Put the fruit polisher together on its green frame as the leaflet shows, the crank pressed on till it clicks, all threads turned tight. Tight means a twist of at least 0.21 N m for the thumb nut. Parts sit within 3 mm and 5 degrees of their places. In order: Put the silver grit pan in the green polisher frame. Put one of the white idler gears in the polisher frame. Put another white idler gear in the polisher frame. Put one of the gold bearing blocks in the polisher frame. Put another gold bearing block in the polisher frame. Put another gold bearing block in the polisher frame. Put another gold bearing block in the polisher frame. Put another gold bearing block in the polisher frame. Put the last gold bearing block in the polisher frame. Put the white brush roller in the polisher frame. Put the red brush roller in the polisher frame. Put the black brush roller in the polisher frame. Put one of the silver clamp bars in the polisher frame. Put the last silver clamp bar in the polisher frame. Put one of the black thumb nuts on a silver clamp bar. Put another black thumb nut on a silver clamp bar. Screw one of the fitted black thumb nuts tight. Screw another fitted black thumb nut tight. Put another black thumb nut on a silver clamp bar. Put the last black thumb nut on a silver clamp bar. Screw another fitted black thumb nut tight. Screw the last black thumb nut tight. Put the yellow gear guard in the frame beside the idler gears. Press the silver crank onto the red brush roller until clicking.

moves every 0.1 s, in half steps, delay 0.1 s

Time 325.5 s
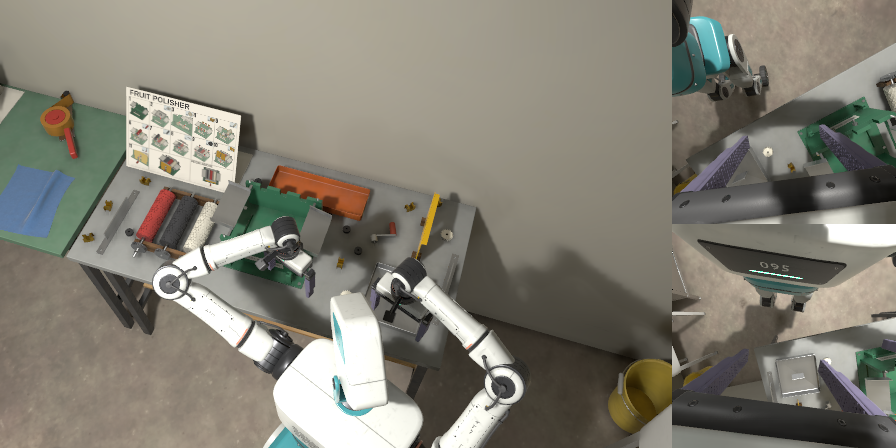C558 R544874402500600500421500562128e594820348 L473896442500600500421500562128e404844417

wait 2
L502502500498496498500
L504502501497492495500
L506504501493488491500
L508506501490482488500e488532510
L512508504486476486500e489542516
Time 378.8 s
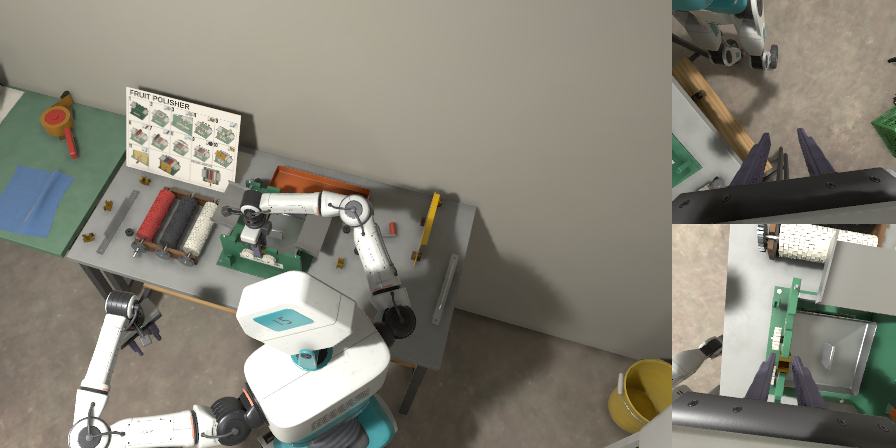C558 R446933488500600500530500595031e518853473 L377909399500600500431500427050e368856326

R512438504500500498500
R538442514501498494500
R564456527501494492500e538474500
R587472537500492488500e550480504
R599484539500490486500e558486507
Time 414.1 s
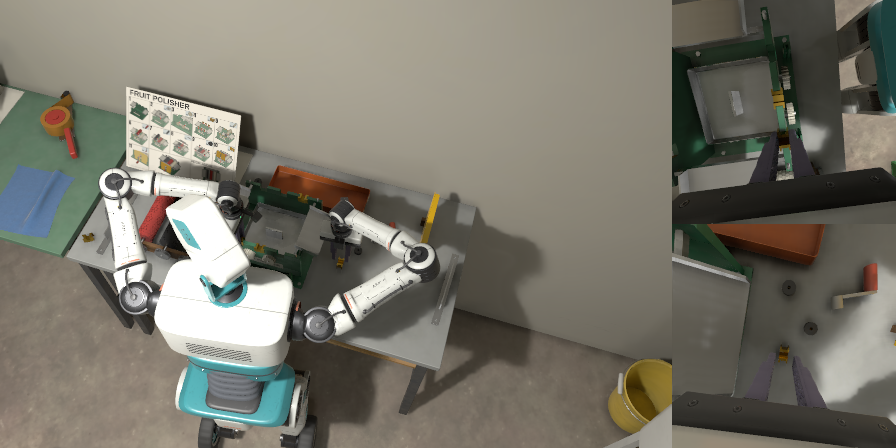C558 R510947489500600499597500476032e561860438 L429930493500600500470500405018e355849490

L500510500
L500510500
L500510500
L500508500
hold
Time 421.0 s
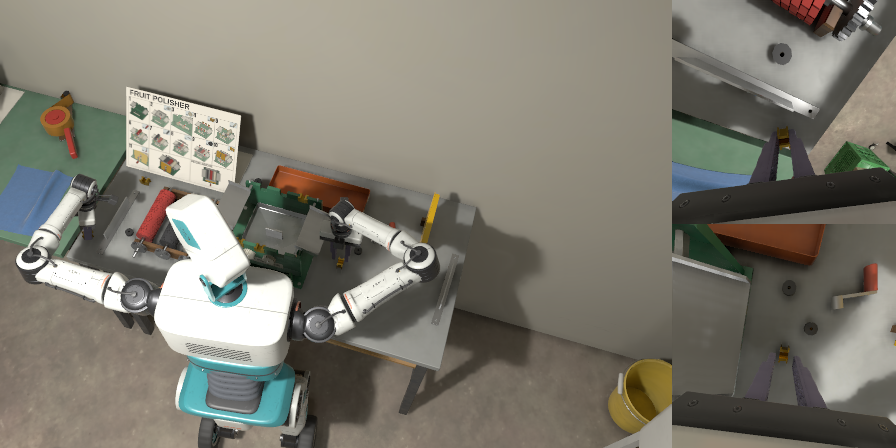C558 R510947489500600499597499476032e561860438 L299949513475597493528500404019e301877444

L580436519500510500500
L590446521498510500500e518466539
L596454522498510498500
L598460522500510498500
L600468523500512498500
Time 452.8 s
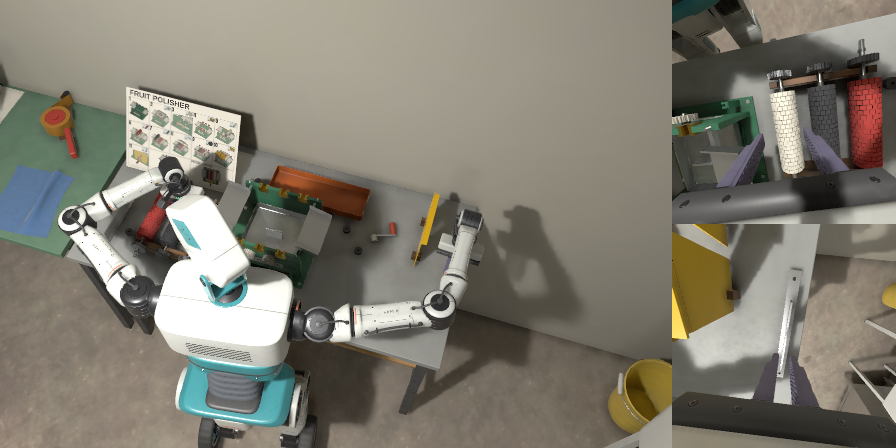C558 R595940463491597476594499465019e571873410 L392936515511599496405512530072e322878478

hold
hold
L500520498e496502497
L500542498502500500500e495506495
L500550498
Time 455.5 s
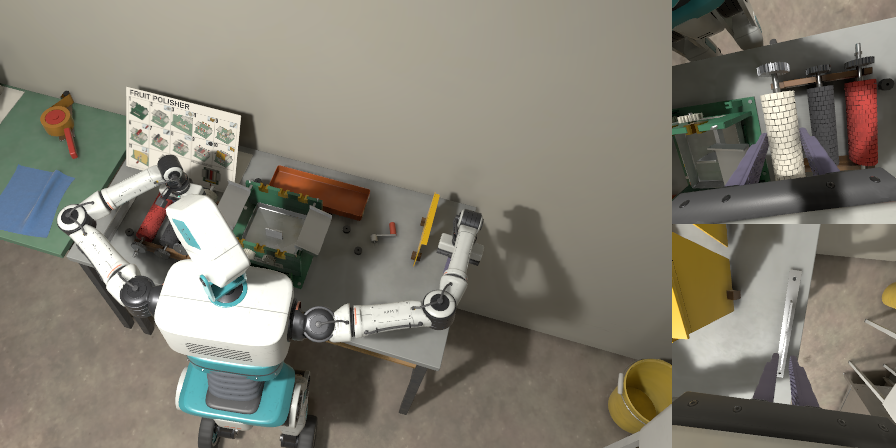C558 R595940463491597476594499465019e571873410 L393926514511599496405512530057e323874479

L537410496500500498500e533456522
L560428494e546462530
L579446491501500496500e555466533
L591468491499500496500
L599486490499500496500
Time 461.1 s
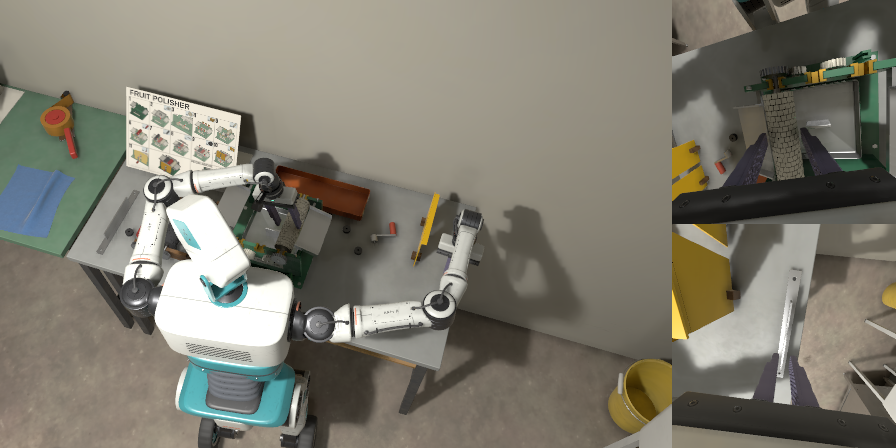C558 R595940463491597476594499465019e571873410 L468922506522597493407523529061e379869498

L420458515501500506500
L399476520503500509503
L389488520502500511500
L389494520502500511500
L389498520502500511500
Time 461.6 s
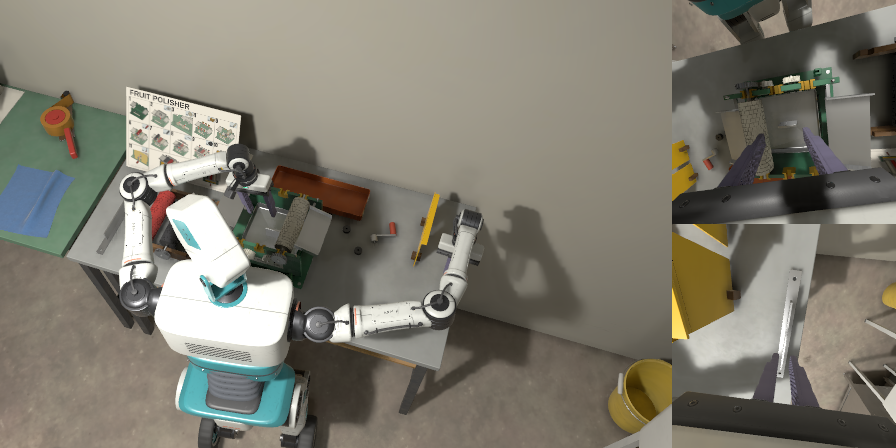C558 R595940463491597476594500465019e571873410 L445912510516599496406517530069e363864497

L389500520502500511500
L389502520500500510500e427498474
L389504520500500512503
L389504520502500512500
L389504520504500511500
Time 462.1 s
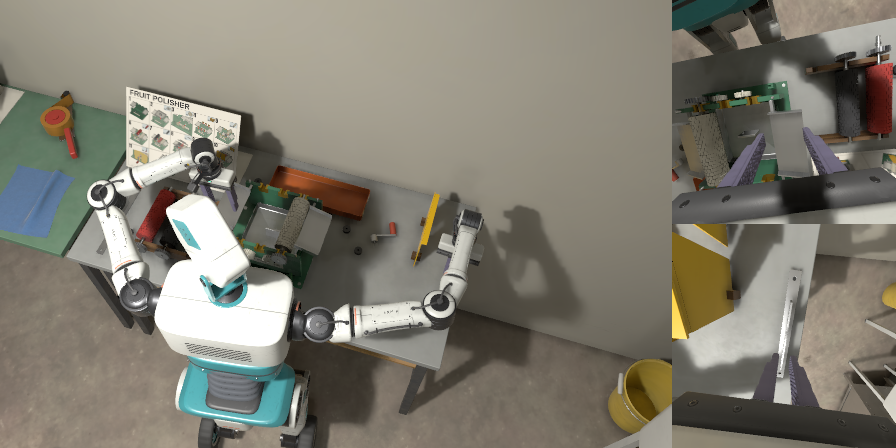C558 R595940463491597476594500465019e571873410 L411912517507600498405507530069e339865488

L389504520502500511500
L389508520502500511500
L391512521502500511500
L391516521502500511500e450508459
L393524521502500511500e456506460
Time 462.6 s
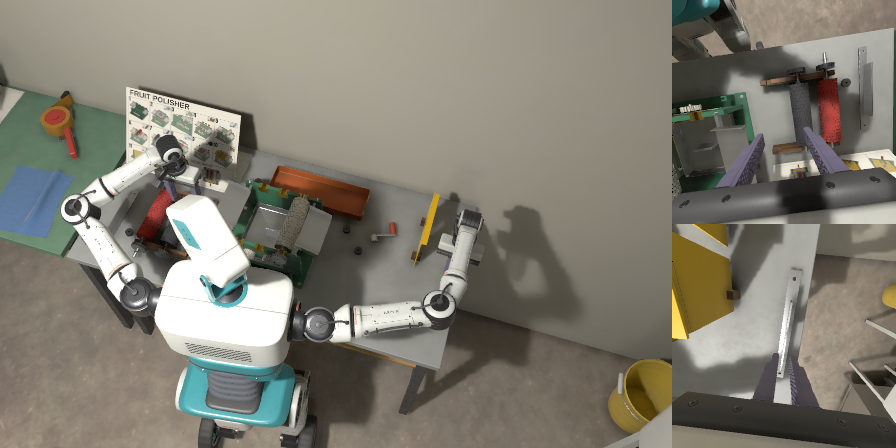C558 R595940463491597476594500465019e571873410 L384914521499600501405499530072e326868480

L397534520502500511500
L404546517503500509500
L417558515503500509500
L439564512503500507500
L462564508
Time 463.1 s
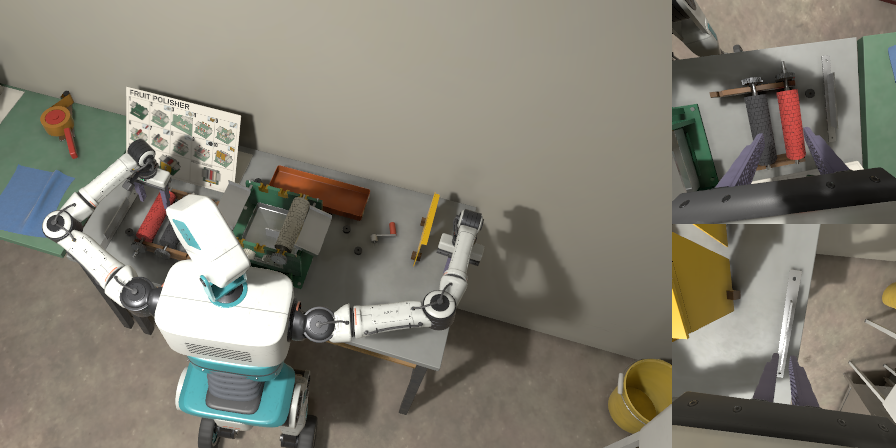C558 R595940463491597476594500465019e571873410 L357925526491600503405491530072e315873469

L481556503502500502500
L492542501
L498522500
hold
hold
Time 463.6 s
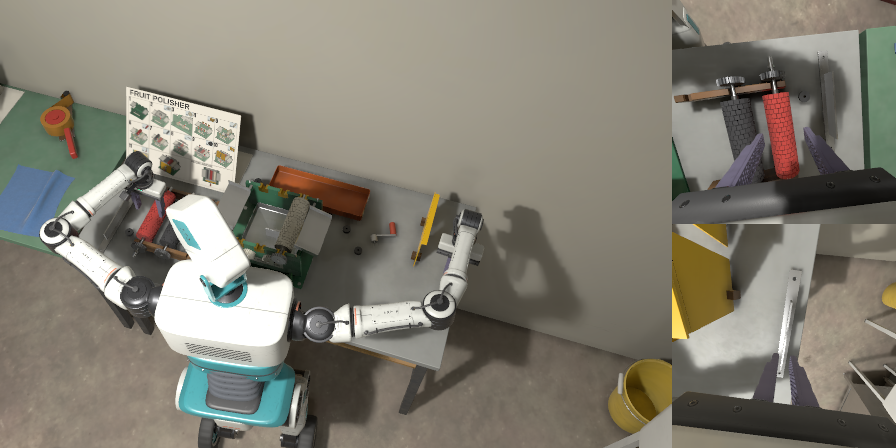C558 R595940463491597476594499465019e571873410 L352938527489599504405488530072e312877467

L500518502
L502540502500498502500
L502548500
L500544500502500500500
L500534500
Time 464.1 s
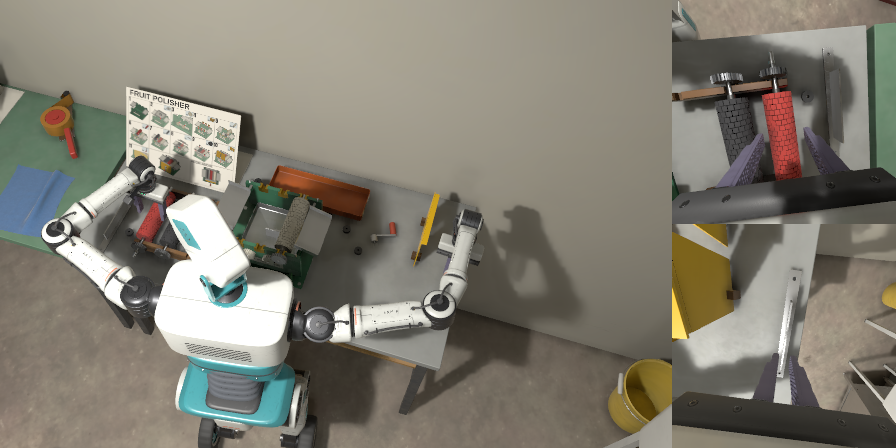C558 R595940463491597476594499465019e571873410 L352945527488599503405488529072e312879467

L500526500500500500460
L500516500500500500460
L500508500500500500460
L500500500500500500460
L500500500500500500490
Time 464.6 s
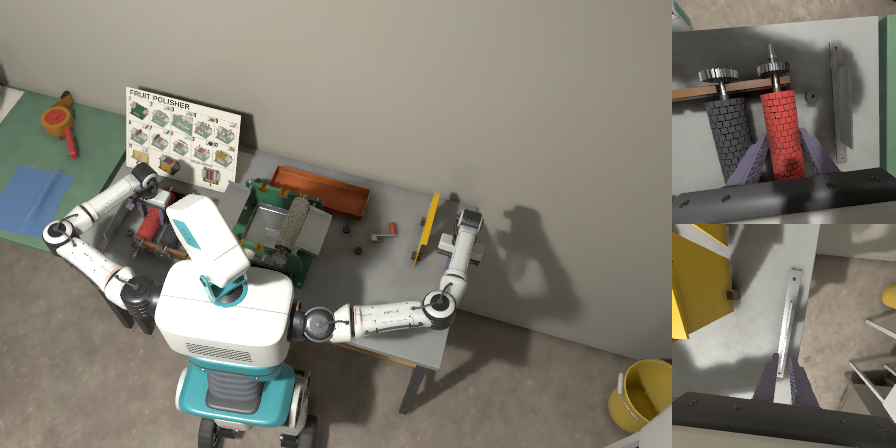C558 R595940463491597476594499465019e571873410 L352951527488599504405488529057e312880467

L500500500500500500490
L500500500500500500490
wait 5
L500468500
L502434500
L510406500
L521396497e509466510
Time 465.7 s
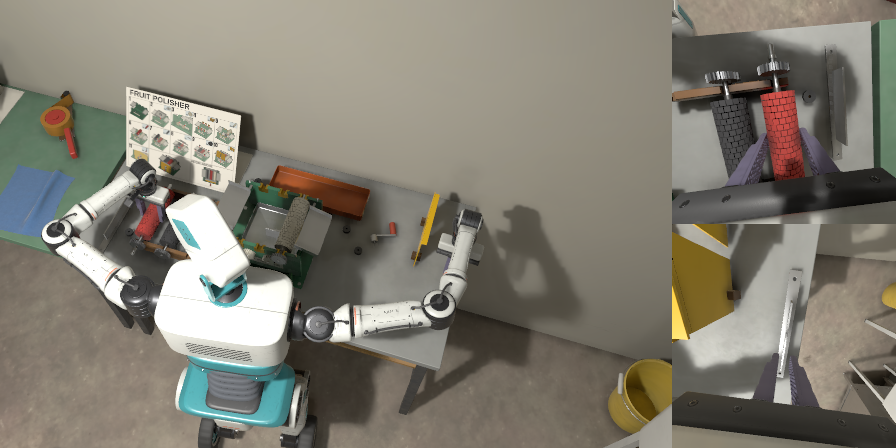C558 R595940463491597476594499465019e571873410 L352942527488599503405488529057e313878467

L533396495500500498500e515462517
L546402493
L560414492
L573426488500500498500e535460532
L585440486499502496500e540454531
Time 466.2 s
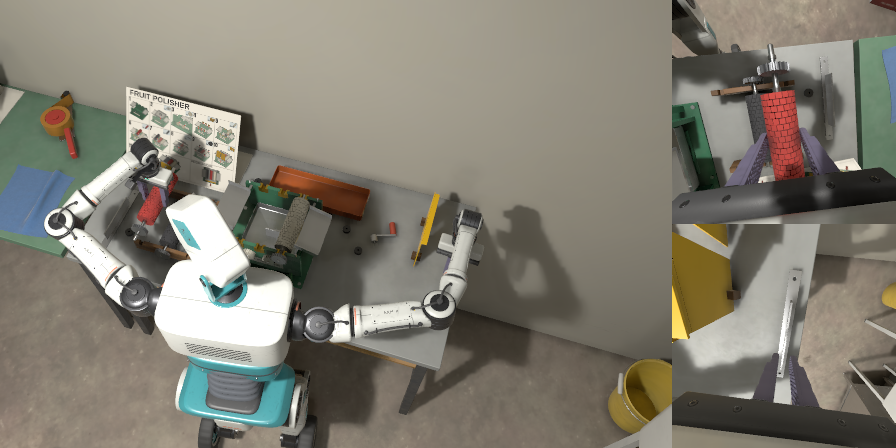C558 R595940463492597476594499465019e571873410 L364917526489599503405489529057e320868474

L594452485e549446532
L600466486499500496500e553454533
L602474484e556456529
L602484482501500496500e558460528
R500500500 L604490483501500496500e562470528
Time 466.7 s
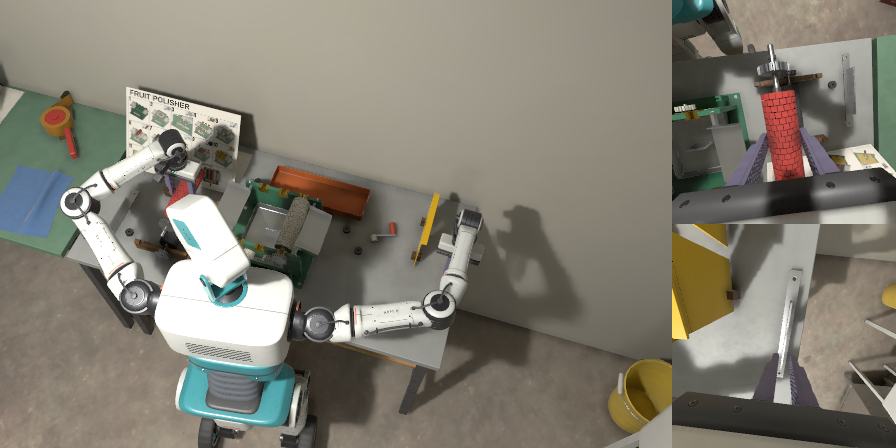C558 R595940463492597476594499465019e571873410 L388907522492600502405492530057e331857482

L606496483499500496500e568478529
L606500483499500496500
L606502483499500496500
L604504483499502494500
L604508483
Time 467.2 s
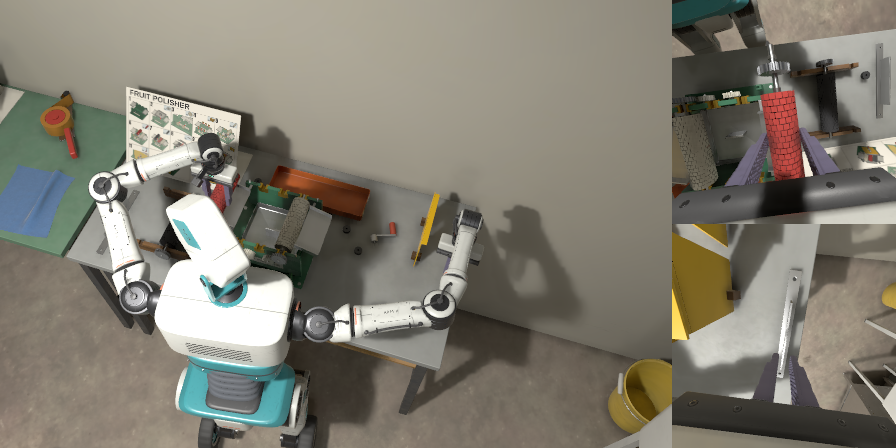C558 R595940463492597476594499465019e571873410 L417907517495600501405495529057e351852490

L604514485501500496500
L600522484501500496500e577500511
L592528485501500494500e570504507
L575536488e558514507
L556544491501500496500e543520507
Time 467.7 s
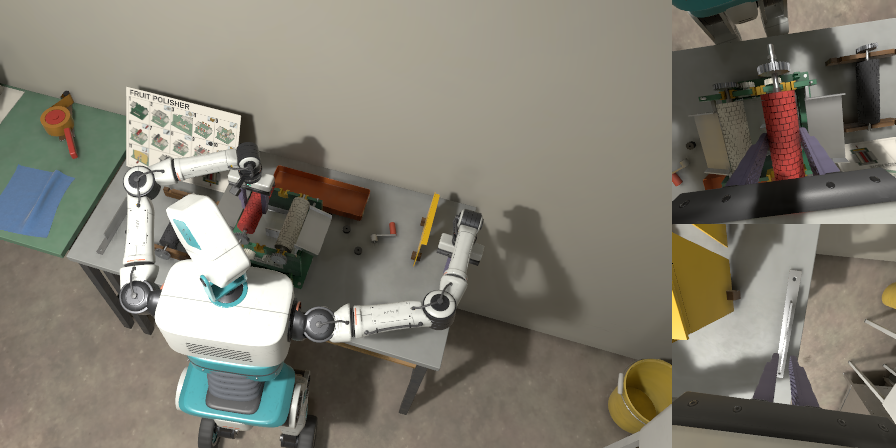C558 R595940463492597476594499465019e571873410 L446914512499600500405499530057e376853495

L533544495
L516536499
L504520499
hold
hold
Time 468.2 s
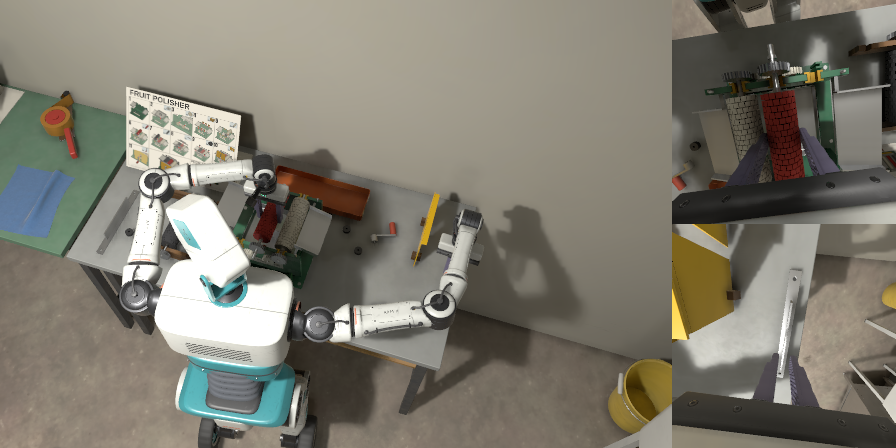C558 R595940463491597476594499465019e571873410 L453923512500600501405500530057e379857496

L500496500
L500498500
L500502500502500498500
L500506500506500499500
L500508500507500497500
L500506500505500497500
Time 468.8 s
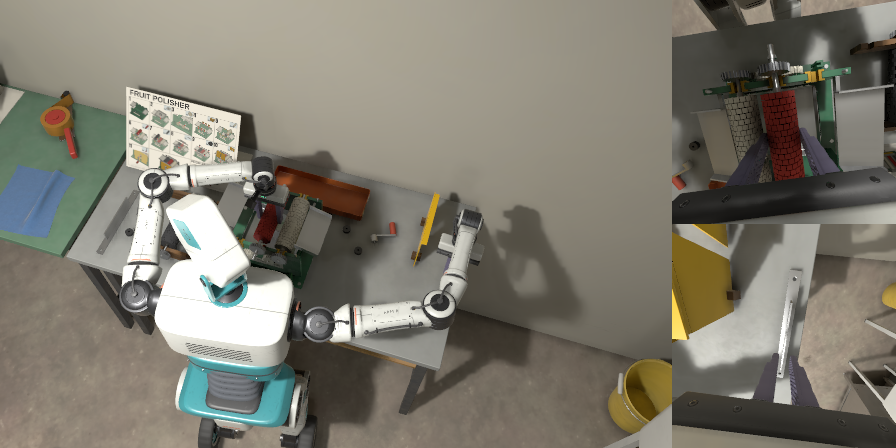C558 R595940463491597476594499465019e571873410 L453924512501600503405500530057e378858496

L498508500
L500508500
L500508498
L501506496
L499504496500500502500
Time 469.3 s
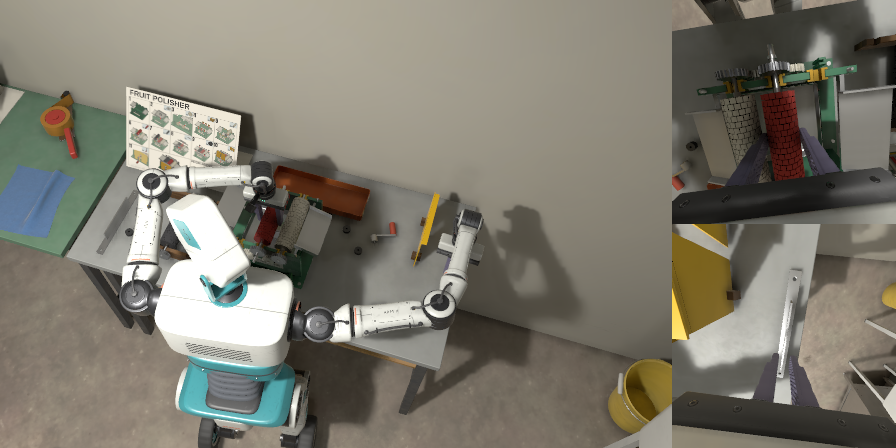C558 R595940463491597476594499465019e571873410 L453927511502600504405501530057e378859496

L498504498495500503500
L500506498491500503500
L500506500494500501500
L500504500
L500502500
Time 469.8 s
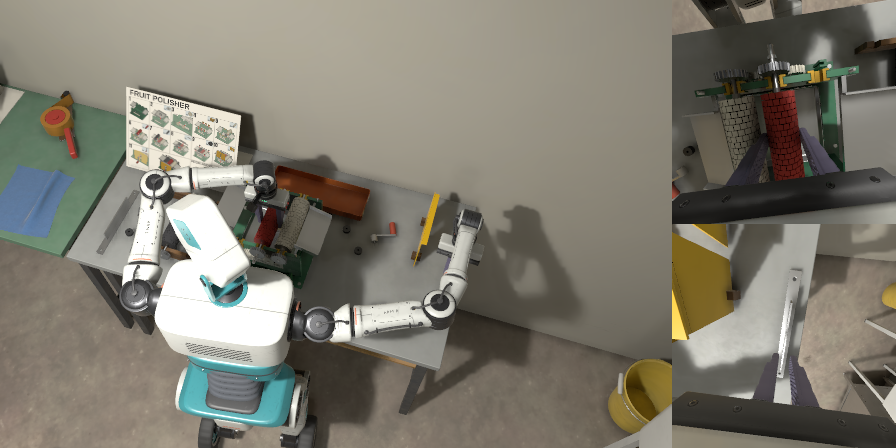C558 R595940463491597476594499465019e571873410 L453929511500600500405500530057e379860497

hold
hold
L500498500
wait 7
L500500500500500500510
L500500500500500500504
hold
hold
hold
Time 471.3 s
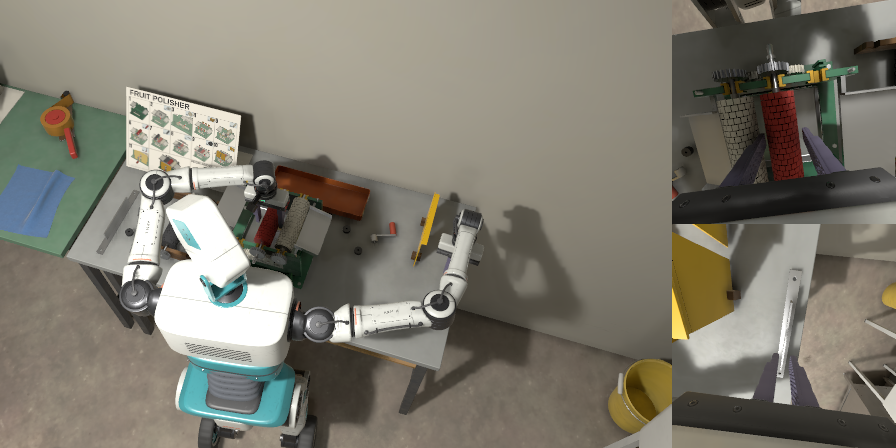C558 R595940463491597476594499465019e571873410 L453930511500600500405500530061e379861497

hold
hold
L500478500
L500450500
L489436502
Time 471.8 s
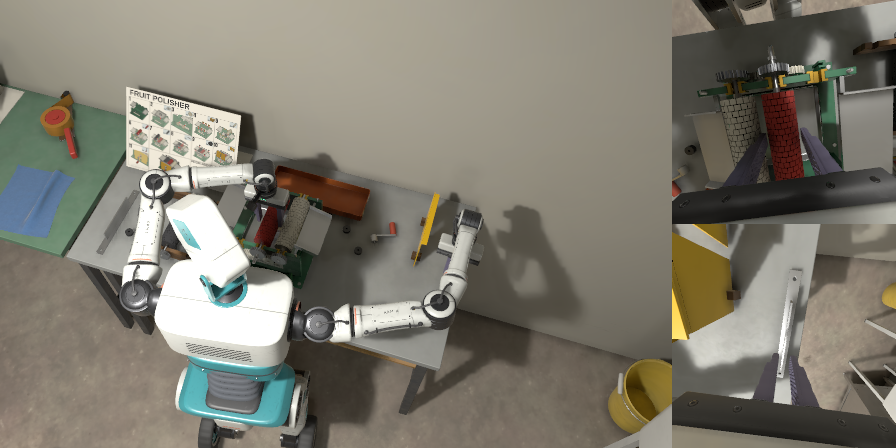C558 R595940463491597476594499465019e571873410 L453926511500600500405500530061e379860497

L477440504500500500503
L450454508
L421468509500500500505
L403480512
L398488514498500502508
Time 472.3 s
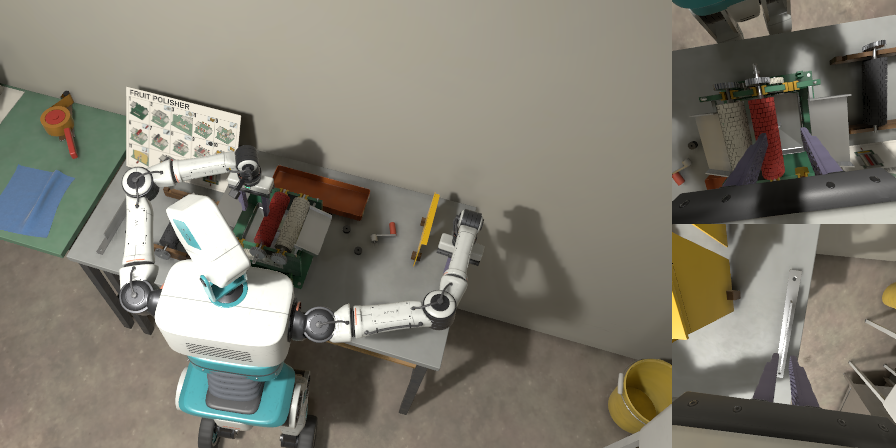C558 R595940463491597476594500465019e571873410 L440913513501600500405500530066e369854495

L396492513e412500479
L396494513
L394496513
L394500513
L396506513
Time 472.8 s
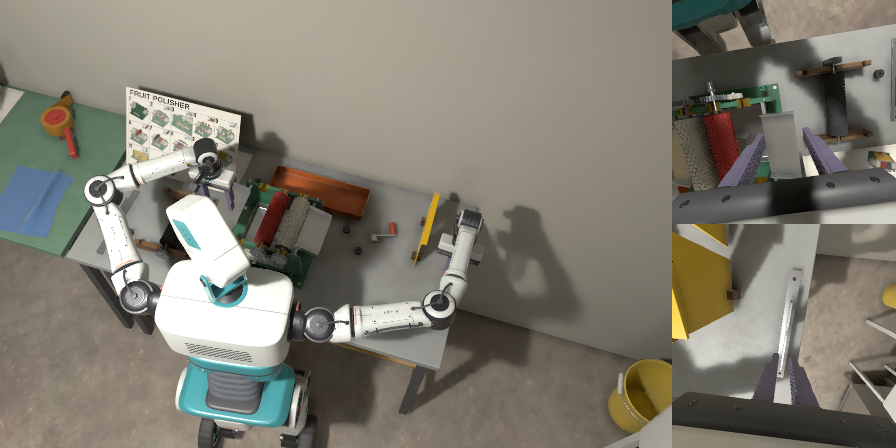C558 R595940463491597476594500465019e571873410 L411912516500600500405501530069e345856489

L398510514500500502503
L398520514e432518458
L403532512
L413546512
L423560510
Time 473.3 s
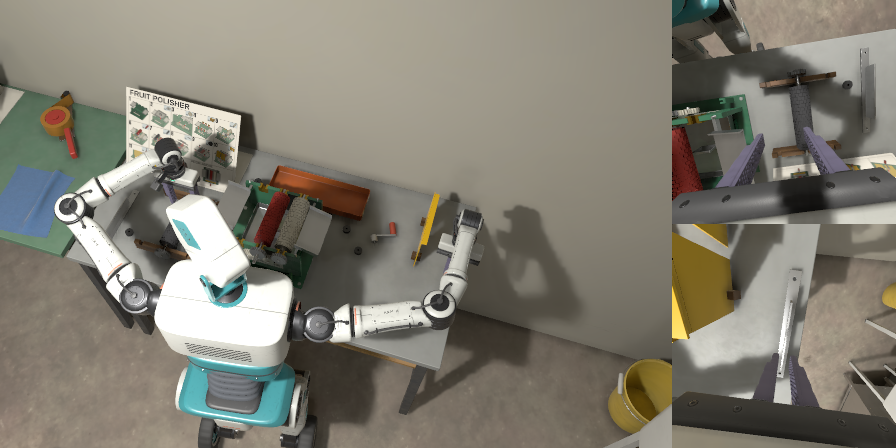C558 R595940463491597476594500465019e571873410 L382919520500600500405500530072e322864476

L442566507
L463568504
L481560503
L491548503
L498530500
